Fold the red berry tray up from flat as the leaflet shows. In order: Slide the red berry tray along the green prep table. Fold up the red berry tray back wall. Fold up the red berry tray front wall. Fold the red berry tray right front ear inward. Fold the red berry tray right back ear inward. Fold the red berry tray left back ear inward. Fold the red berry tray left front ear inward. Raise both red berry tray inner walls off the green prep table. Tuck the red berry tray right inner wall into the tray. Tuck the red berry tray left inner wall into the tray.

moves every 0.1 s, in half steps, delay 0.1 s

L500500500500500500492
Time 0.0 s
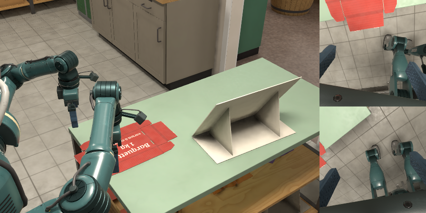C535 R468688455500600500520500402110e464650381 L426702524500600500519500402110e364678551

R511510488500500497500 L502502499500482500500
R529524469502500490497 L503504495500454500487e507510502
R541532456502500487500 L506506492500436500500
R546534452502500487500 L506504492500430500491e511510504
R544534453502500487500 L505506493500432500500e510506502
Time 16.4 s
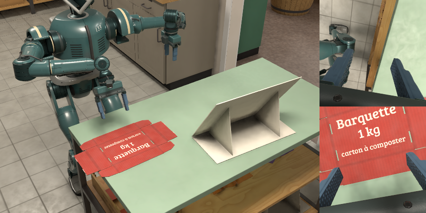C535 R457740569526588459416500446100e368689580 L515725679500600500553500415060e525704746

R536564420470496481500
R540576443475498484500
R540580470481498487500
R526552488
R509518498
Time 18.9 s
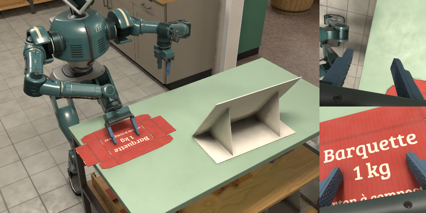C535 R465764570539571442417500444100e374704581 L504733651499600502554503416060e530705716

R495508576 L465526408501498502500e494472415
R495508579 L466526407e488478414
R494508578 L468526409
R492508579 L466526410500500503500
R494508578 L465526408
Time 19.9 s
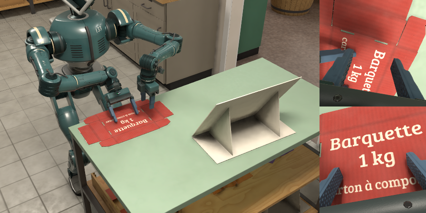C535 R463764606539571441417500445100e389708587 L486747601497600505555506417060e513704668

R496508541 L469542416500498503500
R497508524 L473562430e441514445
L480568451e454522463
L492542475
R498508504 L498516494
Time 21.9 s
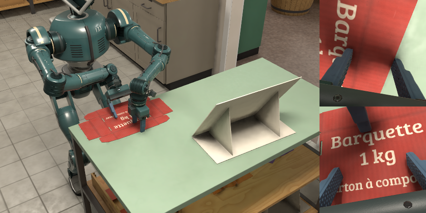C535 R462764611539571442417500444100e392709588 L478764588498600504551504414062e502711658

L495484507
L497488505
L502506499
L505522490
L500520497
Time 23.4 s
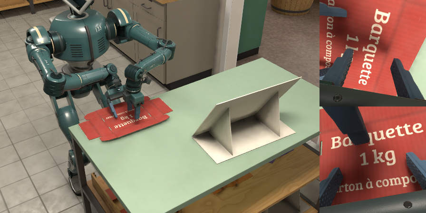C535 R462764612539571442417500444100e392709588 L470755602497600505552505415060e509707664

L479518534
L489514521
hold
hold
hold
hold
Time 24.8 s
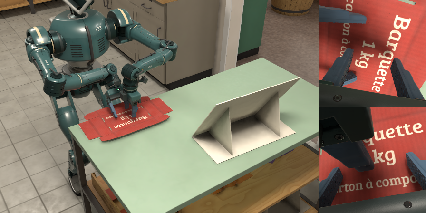C535 R462764612539571442417500444100e392709588 L468757604497600505552506414060e509709665

L546504428
L543506430
L532524445
L522540462
L513540478e485510489
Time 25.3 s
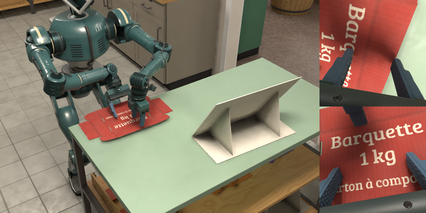C535 R462764612539571442417500444100e392709588 L479760588497600506552507415060e501710657

L505526490e496502498
L502512496
L502508499500498500500
hold
hold
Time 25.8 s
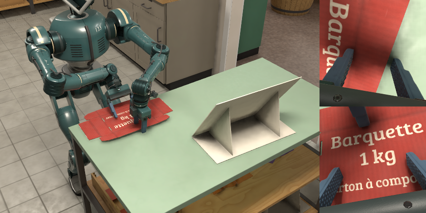C535 R462764612539571442417500444100e392709588 L480764587497600505552506415059e501710657

R500514497 L497506508
R502514499 L492502515
L492490515
L494476511
L492466515
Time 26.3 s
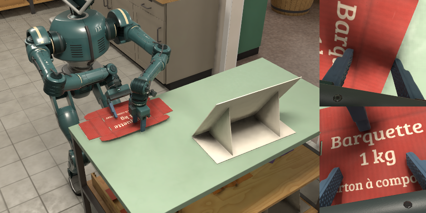C535 R462764612539571442417500444100e392709588 L478763589497600505552506415060e503709658

L489464523
L481468533
L478478541
L475492544
L476504545
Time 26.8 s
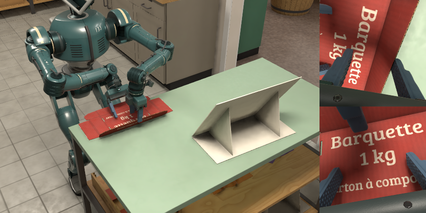C535 R462764612539571442417500444100e392709588 L474754596497600504552505415060e508707663

L476514542
L481520536
L487518522
hold
hold
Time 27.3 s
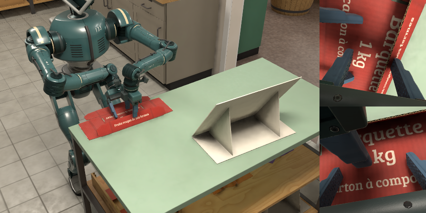C535 R462764612539571442417500444100e392709588 L469757605497600504552505415060e510710666

hold
L510472484e496478493
R500510500 L519444473501506502509e491462484
R498492501 L525456489500530500500e503472500
R492472509 L528486513497556500512e515488514
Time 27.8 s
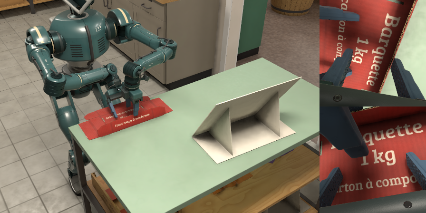C535 R462764612539572442417500444100e392708588 L471750601497600505548506413069e510705665

R469470525507502505500e495478494 L528498523497566500500
R441488542514504509500e493468492 L528502526497568500508
R429500546516504510500e488482492 L527506524497568500500
R429502549518502511500e486496493 L527514522498570501508
R429502549518502511500e492486497 L520522517498570501500
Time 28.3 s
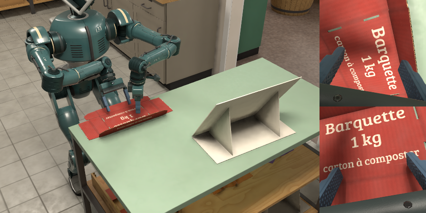C535 R449759621534579449416501446100e389703586 L479750608500600505488505401089e516704672

R428504548516504512500e496486498 L513532512497570500509
R436518546516504512500e497504497 L508534506496568501500
R448534538515504511500 L504538502497568500509
R470524521511502506500 L502538499497568500500
L499532498497564500500
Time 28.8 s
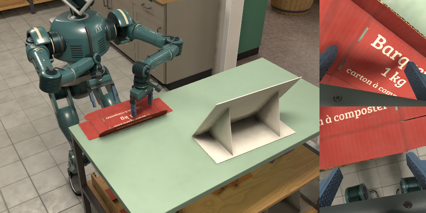C535 R433764632524589460415500448100e388705586 L482759610502600502430503429110e517709675

L498522501498540501500
L500508500
R500502500 L500500500500502500500
L500500500e500492500
hold
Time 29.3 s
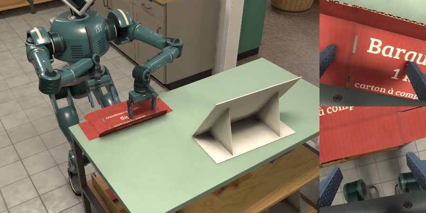C535 R433764632524589462415500448100e388705586 L482763610502600501415503448110e517710675

hold
hold
hold
hold
L498498501
hold
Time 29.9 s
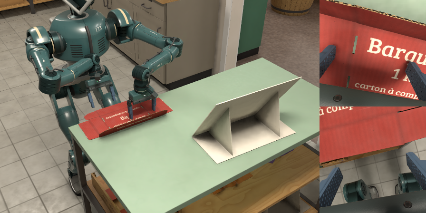C535 R433764632524589462415500448100e388704586 L482762610502600501415503448110e517709675

hold
hold
R502520499 L500516500
R503536492 L498528501
R513528478 L498522501
R518508469
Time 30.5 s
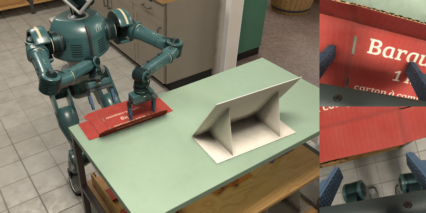C535 R433769631524589462415500448100e387706585 L481765610502600501415502448109e518711675

R513490475
R506478489
R509468489
R512464484
R517464474
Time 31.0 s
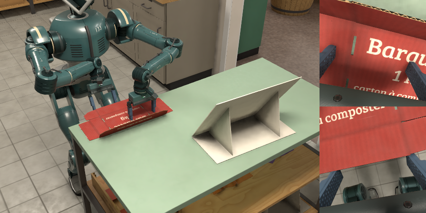C535 R436764627523590462415500447100e384702584 L482765610502600500415502448110e518711676

R523466466
R527470461
R524478460
R524492460
R522504462 L498512504
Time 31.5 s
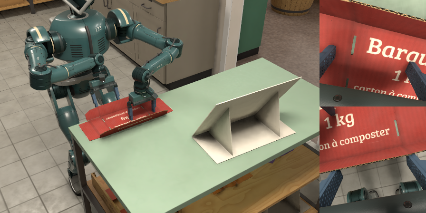C535 R441757618524589462415500447100e379697582 L482765610502600500415502448110e518711675

R521514466
R516520470
R510514481
hold
hold
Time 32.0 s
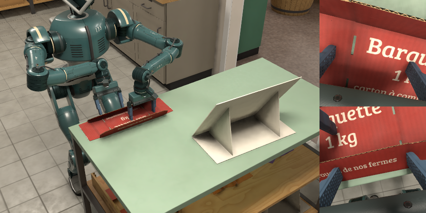C535 R445760612524589462415500447100e378699582 L482765610502600500415502448110e518711675

hold
R462498512509500508490
R425494524520500514480
R407496518527500516500 L498512504502500499500
R408500504527500516481 L498512504500500500500
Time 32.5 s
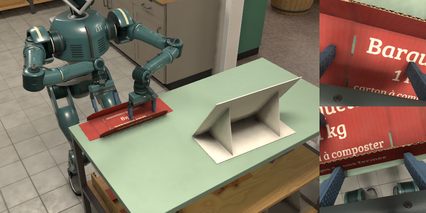C535 R435759615518594471415500447084e367698580 L482765610502600500415502448110e518711676

R407504488527500519500
R414508475527500519488
R426512458527500516500
R448512444526500514500
R488500438516500510500
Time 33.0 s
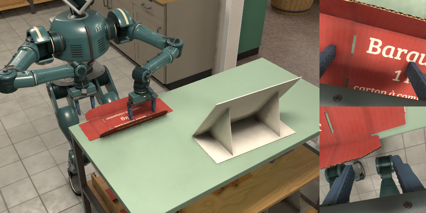C535 R412761608503600495415500447060e340700580 L482765610503600499415502448110e518711676

R532488443
R566486460
R583490483
R574496502
R556502515
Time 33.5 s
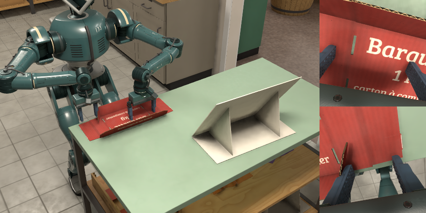C535 R425759598500600500415500447060e354699579 L482765610503600499415502448110e518711676

R538508525
R524508521500500500500
R510498475
R501486425
R497478399
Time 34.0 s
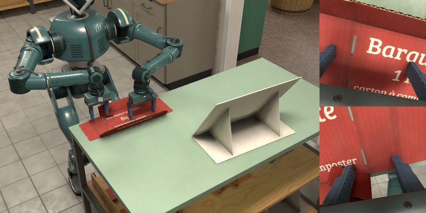C535 R432759597500600500415500447060e359699579 L482765610503600499415502448110e518711676

R495478395
R498478398
R500480397
R508490400e517488501
R519504409
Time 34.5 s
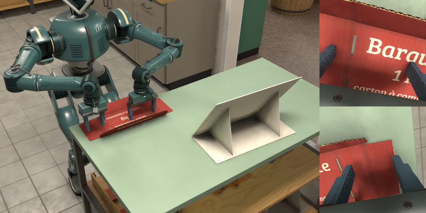C535 R432754569500600501415500447060e358697579 L482765610503600499415502448110e518711676

R529534448
R529558493
R508536533
R488500559
R497486575
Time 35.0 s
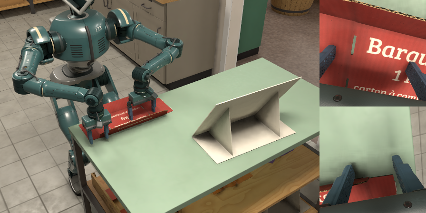C535 R436761564500600500415500447060e361699579 L482765610502600499415502448110e518711676

R522492582
R535500567
R537504542
R540508524
R538508509
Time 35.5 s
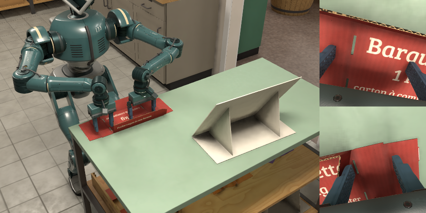C535 R442759580500600500415500447059e368699580 L482765610503600499415502448110e518711676

R523506501
R508502501
hold
hold
hold
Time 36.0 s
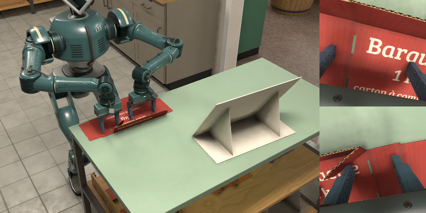C535 R446760581500600500415500447060e371700580 L482765610503600499415502448110e518711676

hold
hold
R485504534500500500528
R472510565498500501540
R478516562498498501540
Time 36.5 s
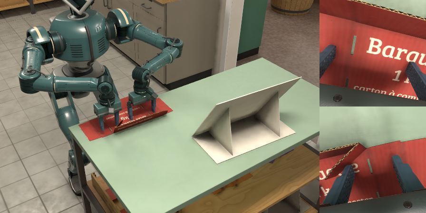C535 R444761586500600500415500447066e368700580 L482765610502600499415502448110e518711676

R493520543500500500540 L498508504
R500526521 L498486504
R501528507 L505462503503500500490
R500518500 L540456503500500500500
L575470506498500501484
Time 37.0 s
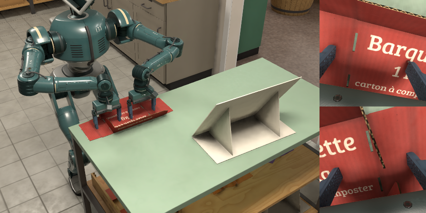C535 R442765594501600500415500447109e369702580 L483759610502600500415502448101e519708677

L592482507
L593482506500500500489
L590480506e516484531
L591482503500498500489e513480523
L583494485
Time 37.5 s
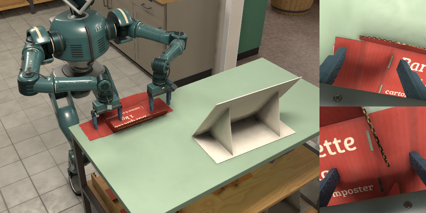C535 R442765594500600500415500447109e368702580 L507754613501600500415501447076e524704687

L570510468500500500489
L529538466501500502500
L488556481
L464534513
L453498541
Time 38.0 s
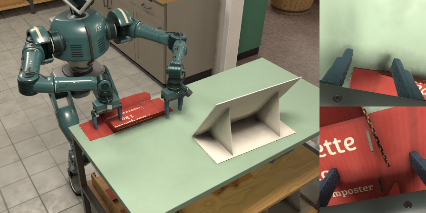C535 R442765594500600500415500447109e368702580 L516761608500600501415500447060e523707684

L435486538
L418492519e501494502
L424498498
L444502485
L460508476
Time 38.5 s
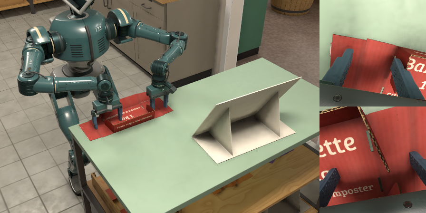C535 R442765594500600500415500447109e368702580 L498759613501600500415501447060e522707683

L476508479
L490498522
L501484574
L505478600
L505480602
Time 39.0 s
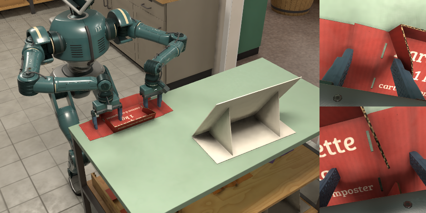C535 R442765594500600500415500447109e368702580 L494757621501600500415500447060e526707692

L505480602
L502482605
L492490603e514484592
L481504591
L473534551
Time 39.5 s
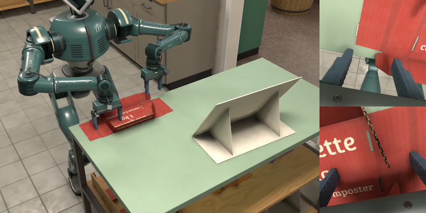C535 R442765594500600500415500447109e368703580 L493753648501600499415500447060e530704715

L473554508
L495534467
L517500440
L505488421
L480490417
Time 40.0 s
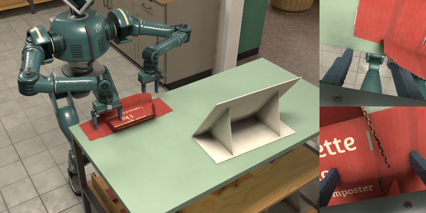C535 R442765594500600499415500447109e368703580 L491759644500600500415500447060e529707706

L466498434
L463502458
L462506478
L462508491
L476506497
